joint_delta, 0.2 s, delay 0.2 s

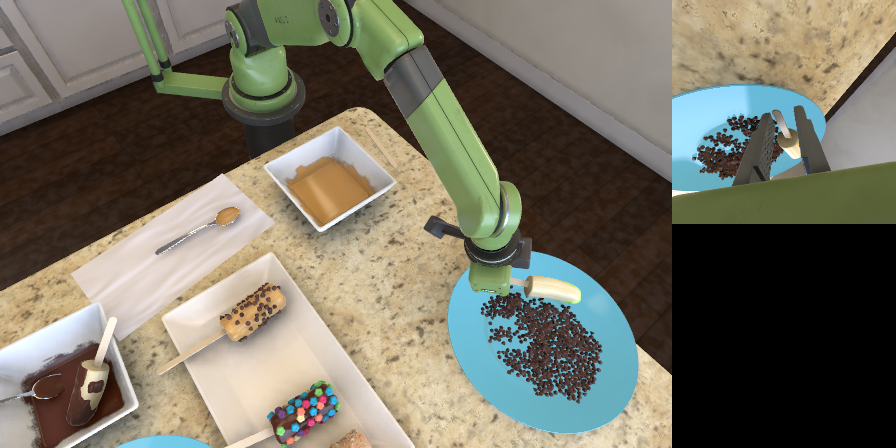R joints -43 54 63 8 68 -71, 355 449 18, -16 36 -92, -97 10 21, 26. Camera 673 228 608, -54 -6 -84, -13 99 2

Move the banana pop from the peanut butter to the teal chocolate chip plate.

R494396570431521548526
